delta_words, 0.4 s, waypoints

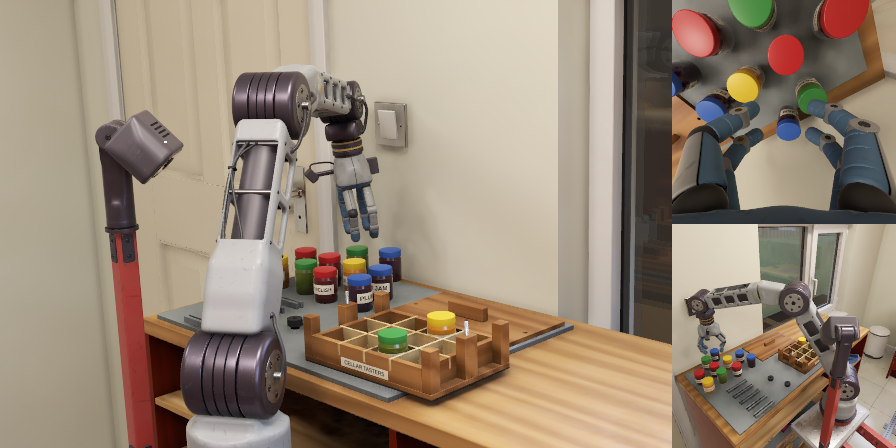R 27 482 2079, 12 99 1, -16 1 99, 52, tips 18 -34 147, 18 34 146, -18 34 147, -18 -34 147. Base. Camera 601, -1 22 98, 100 5 0

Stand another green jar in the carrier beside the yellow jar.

R left 10 down 23 away 41 cw 3 open 1t500500500i500500500m500500500r500500500 B500500500
